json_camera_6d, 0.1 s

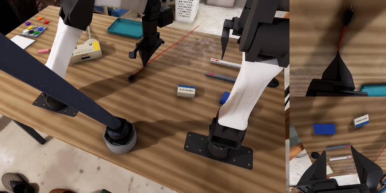R 288 -121 595, 0 65 76, -94 -26 22, 75. L -1 -141 822, 5 63 78, -79 -45 41, 0. Camera 570, -6 -62 -78
{"right": {"position": [0.288, -0.121, 0.595], "rotation": [-0.341, 0.716, -0.609, -0.940, -0.261, 0.221], "gripper": 0.075}, "left": {"position": [-0.001, -0.141, 0.822], "rotation": [-0.612, 0.632, -0.475, -0.789, -0.453, 0.414], "gripper": 0.000}}

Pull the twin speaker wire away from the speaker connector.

{"right": {"position": [0.288, -0.121, 0.595], "rotation": [-0.341, 0.716, -0.609, -0.940, -0.261, 0.221], "gripper": 0.075}, "left": {"position": [-0.022, -0.124, 0.805], "rotation": [-0.614, 0.625, -0.482, -0.788, -0.455, 0.415], "gripper": 0.000}}
